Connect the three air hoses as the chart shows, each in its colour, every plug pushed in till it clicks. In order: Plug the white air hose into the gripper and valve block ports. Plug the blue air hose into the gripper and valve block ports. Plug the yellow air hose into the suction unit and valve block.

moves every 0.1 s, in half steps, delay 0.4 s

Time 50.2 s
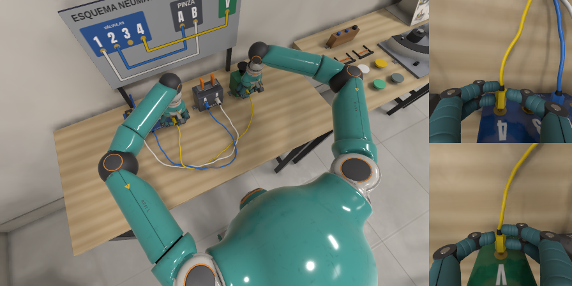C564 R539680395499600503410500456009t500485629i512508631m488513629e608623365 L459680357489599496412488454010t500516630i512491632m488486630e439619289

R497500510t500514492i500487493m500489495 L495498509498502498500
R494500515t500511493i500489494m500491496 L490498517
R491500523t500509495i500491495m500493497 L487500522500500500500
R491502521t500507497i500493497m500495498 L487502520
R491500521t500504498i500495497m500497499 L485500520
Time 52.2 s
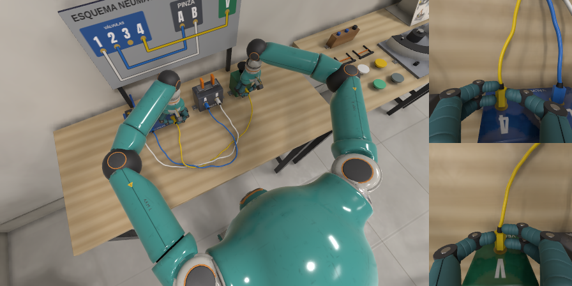C564 R538680397500600500412500453010t500485630i512510632m488513630e605622366 L458680359490599494409488461009t500515630i512490632m488487630e442619291

hold
R499502508 L493500507
R500502502 L498500502e496490497
R502502498 L500502498
R503502496 L501500496
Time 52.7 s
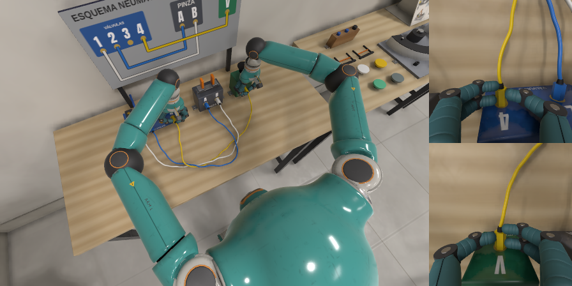C564 R537680398500600500412500452009t500485629i512510632m488513630e604623366 L457680360490599494408488462009t500515630i512490632m488487630e442620292

R503500496
hold
hold
R500500498 Lt500497498
R500498500t500500499i500499498m500501500 L500498500t500500499i500501498m500498500
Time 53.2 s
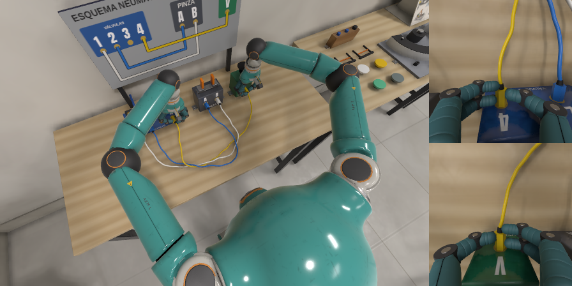C564 R537680398500600501412500453009t500485629i512510632m488513630e605622366 L458680360489599495409488461009t500515630i512490632m488487630e441618291

R500496500t500494500i500508498m500507500 L500496500t500506500i500491499m500492501
R502492498t500489500i500514498m500511500 L500492498t500510500i500486499m500488501
R503482494i500514499m500510500 L503482494t500510500i500486499
R506470489 L506470489
R512454475i500504500 L512454475t500503500i500496500
R518444462 L520444460t500501500
R523438449 L526438447
R529438441 L529438439
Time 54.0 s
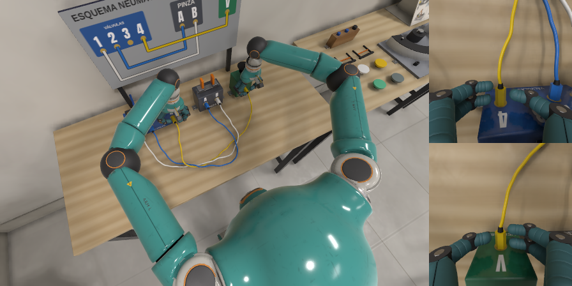C564 R538678397500600500412500453028t500476629i512521630m488522630e606622365 L458678359489599495409488461028t500524630i512479631m488478631e441617290

R528444443 L526446443e480466471
R523454451 L523456453e487466476
R517468464 L517468466
R511480479 L511480477
R505490491 L504490488
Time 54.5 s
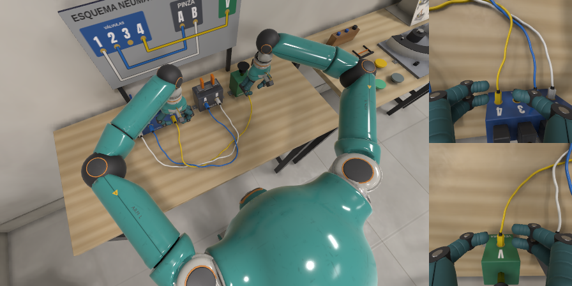C564 R543663386500600501412500453034t500474629i512525630m488525630e614615363 L463663348489599496409488461034t500526629i512475631m488475631e435609284

L501496496498500500500
hold
hold
hold
hold
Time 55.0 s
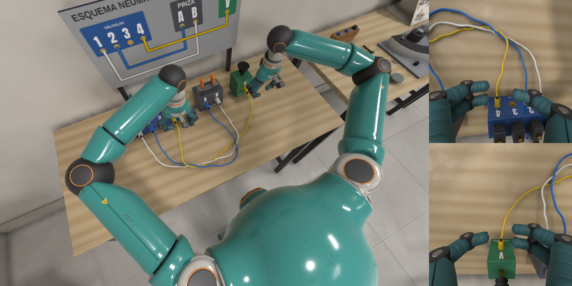C564 R548655378500600501412500453034t500474629i512525630m488525630e619611361 L467655339489599495409488461034t500526629i512475631m488475631e433604279

hold
hold
hold
hold
hold
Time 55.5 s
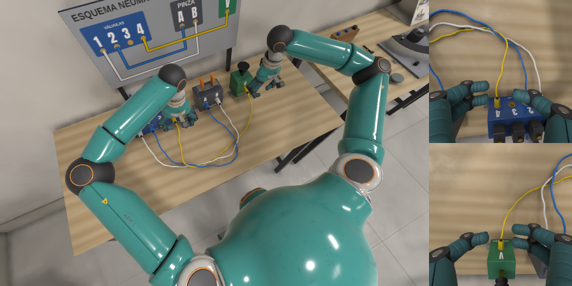C564 R548655378500600500412500453034t500474629i512525630m488525630e619611361 L467655339489599495409488461034t500526629i512475631m488475631e433604280

hold
hold
hold
hold
hold
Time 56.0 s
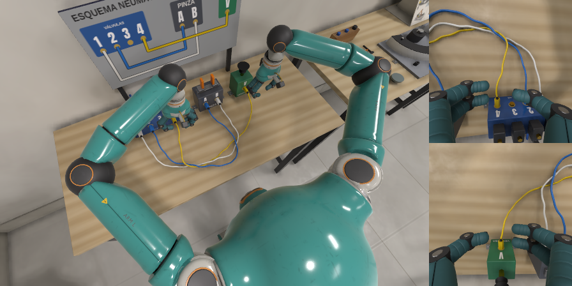C564 R548655378500600500412500453034t500474629i512525630m488525630e619611361 L467655339490599495409488461034t500526629i512475631m488475631e433604280

done
